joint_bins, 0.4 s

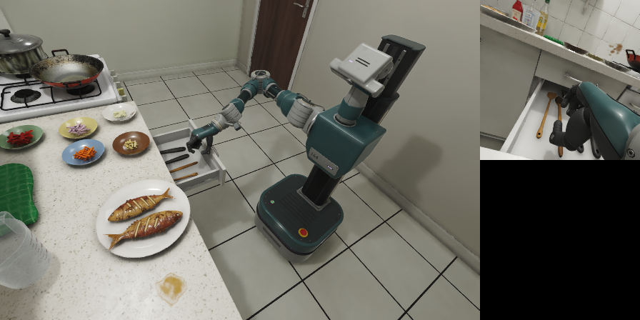R joints 108 107 -115 134 -144 36 -108, 459 -337 102, 46 21 -87, 88 -26 40, 16, tips 17 25 106, 17 68 107, 6 44 74, -10 40 66, -22 39 59. Torso joints 265. Camera 809 250 783, -51 -49 -71, -77 62 12

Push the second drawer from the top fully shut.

82 157 153 134 160 53 53 41 128 128 128 128 128 128 128 128 128 128 128 128 128 128 128 128
